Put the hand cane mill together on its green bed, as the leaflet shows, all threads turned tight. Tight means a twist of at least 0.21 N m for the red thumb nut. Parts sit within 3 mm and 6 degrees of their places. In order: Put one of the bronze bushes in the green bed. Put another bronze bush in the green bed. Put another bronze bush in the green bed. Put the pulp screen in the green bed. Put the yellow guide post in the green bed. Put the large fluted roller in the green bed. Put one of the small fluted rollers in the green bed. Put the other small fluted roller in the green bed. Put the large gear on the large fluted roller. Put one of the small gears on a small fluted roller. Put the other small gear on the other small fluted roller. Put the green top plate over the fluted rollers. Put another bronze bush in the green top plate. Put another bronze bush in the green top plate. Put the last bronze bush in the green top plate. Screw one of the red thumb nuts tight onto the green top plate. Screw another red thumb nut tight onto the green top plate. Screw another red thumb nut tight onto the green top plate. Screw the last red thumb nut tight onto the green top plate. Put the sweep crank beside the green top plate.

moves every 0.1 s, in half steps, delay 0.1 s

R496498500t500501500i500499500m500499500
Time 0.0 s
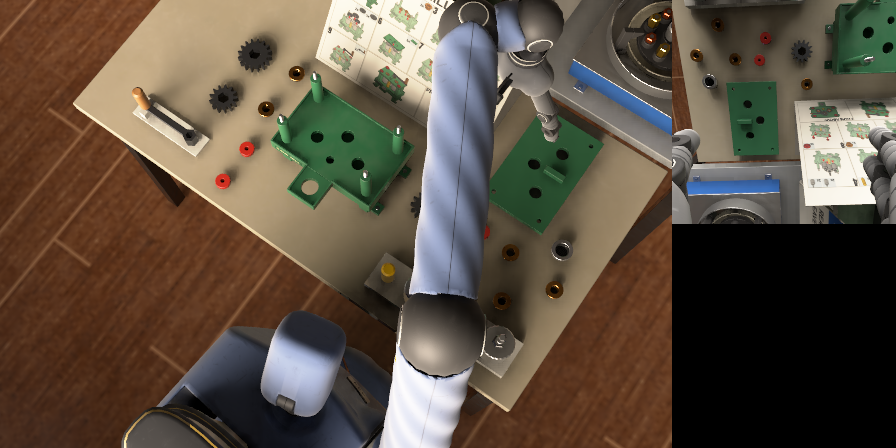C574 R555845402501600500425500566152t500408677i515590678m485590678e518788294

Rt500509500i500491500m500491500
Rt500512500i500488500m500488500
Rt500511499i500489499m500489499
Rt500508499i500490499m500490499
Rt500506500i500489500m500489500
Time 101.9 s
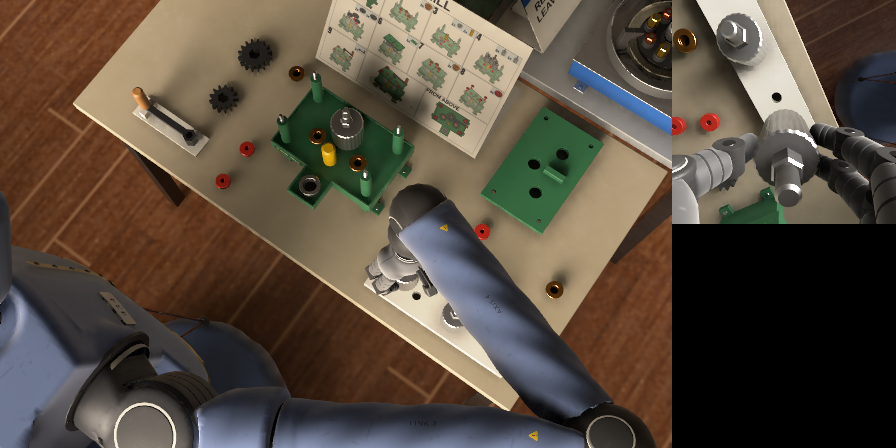C574 R510896343500600500410500456044t500466676i515533678m485533678e564775258

R451416537500486500500e491450550
R449418539500486500500e489450552
R449424545500484500500e487446556
R447432553500484502500e477424568
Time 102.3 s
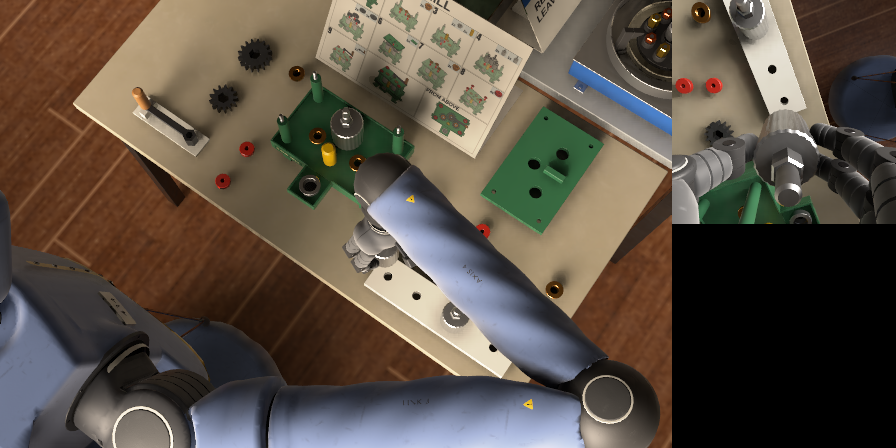C574 R501882350501600500415501448044t500466676i515533678m485533678e563766267

R447438561500484502500e471424576
R447446569500484500500e473444580
R447458571500484500500e473464584
R449464577500484502500e473472582
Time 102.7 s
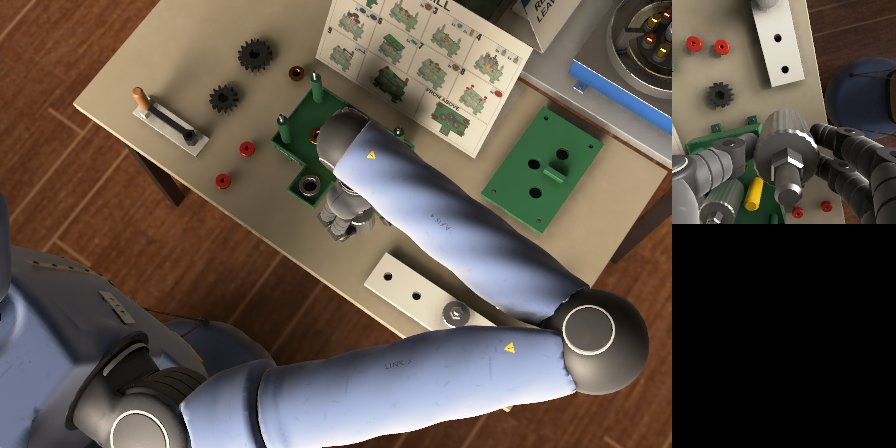C574 R488870366501600500423500437044t500466676i515533678m485533678e556749291

R451470579500486502500e473480582
R451474579502486500500e471484580
R451474579502484500500e465486581
R451476579500484500500e463484579
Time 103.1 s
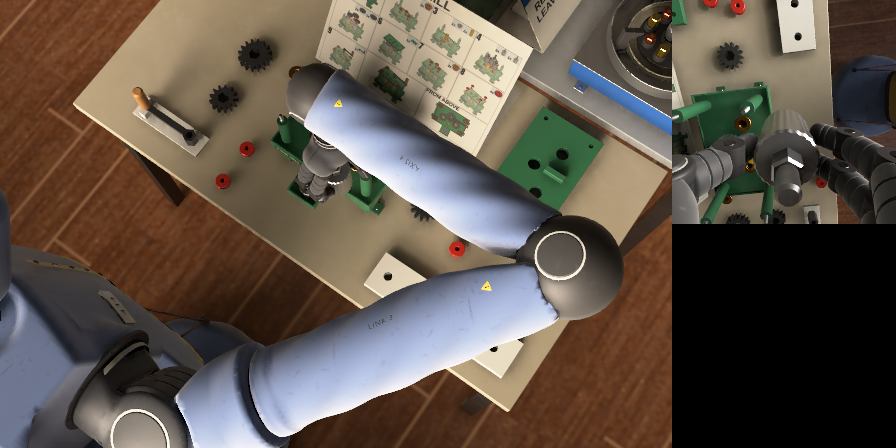C574 R478866383500600499430500428044t500466676i515533678m485533678e549744310

R451478581502484500500e461488577
R453488581502484500500e463496575
R457502581502484500500e463506575
R467526575502486500500e467520571
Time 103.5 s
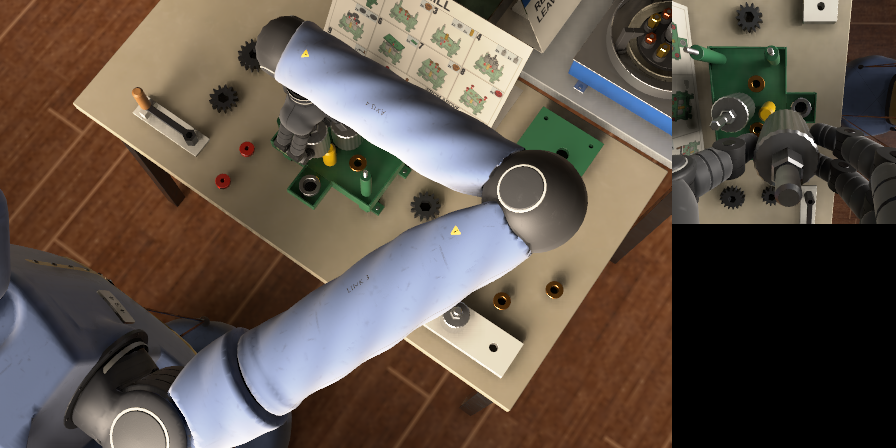C574 R469865401500600499439500420044t500466676i515533678m485533678e539743329

R477548566502486500500e477534562
R491566550502486500500e487546550
R499576536502488500500e495556540
R504576526e499556530
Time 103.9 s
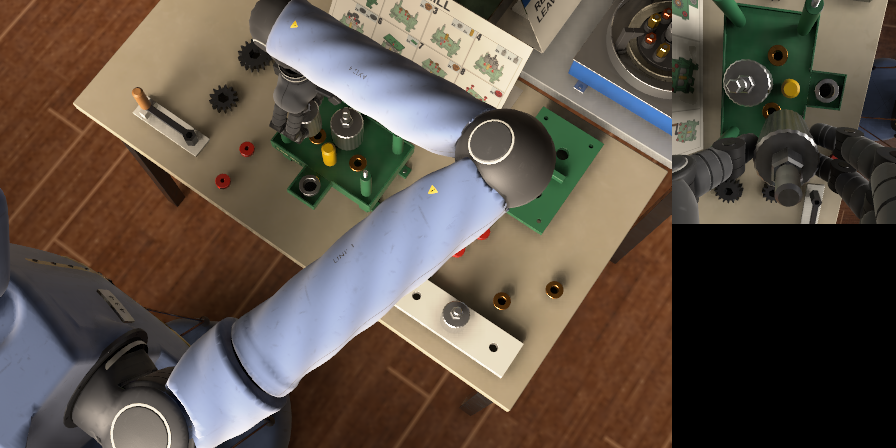C574 R466879413500600499448499415044t500466676i515533678m485533678e535752341

R504568520502498500500e498550526
R502550512e502542516
R498534504e504532508
R498514500e504518502
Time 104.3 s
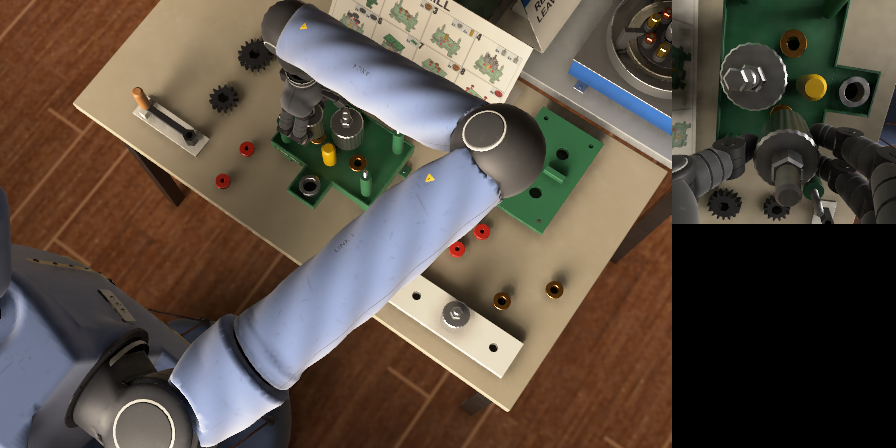C574 R467892416500600499449500414044t500466676i515533678m485533678e534759346

Re502508500
Rm500482494
hold
R500492498
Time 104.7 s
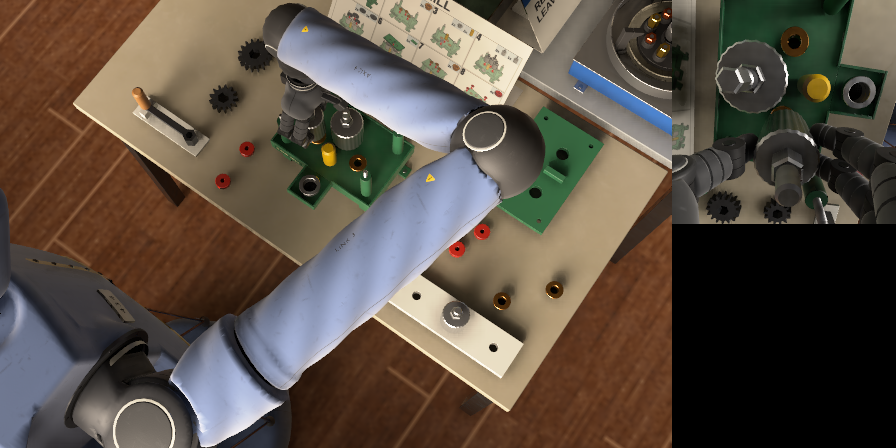C574 R467894416500600500449500414044t500466676i515533678m485533678e535761346

R506500498500500502500
R510508498500500506500
R508508498
R502504498
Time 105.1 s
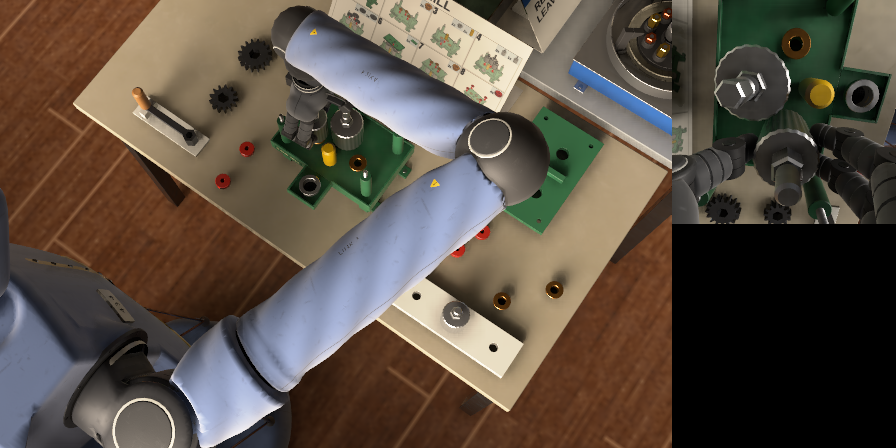C574 R469896416497600500449499414044t500466676i515533678m485533678e537764344

R494502500e500506502
R494502500e498506504
R496504500e500508502
R498506498e502510500
